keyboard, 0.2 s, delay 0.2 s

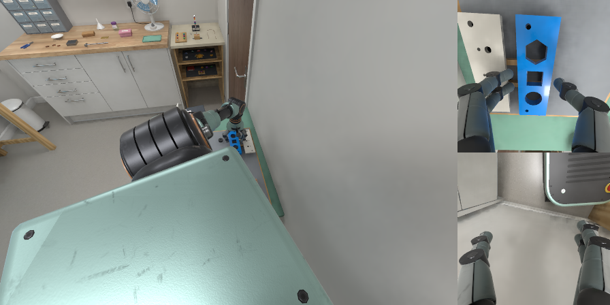R 234 1055 -258, 4 100 -2, -41 4 91, 126, tips 0 -75 146, 12 74 147, -12 74 147. L 33 769 647, 0 100 0, -99 0 -14, 62, tips 0 40 145, 12 -39 146, -12 -39 146. Base. Head 65 54. Camera 1682, 0 81 59, 100 0 0

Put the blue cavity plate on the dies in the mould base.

L> f3
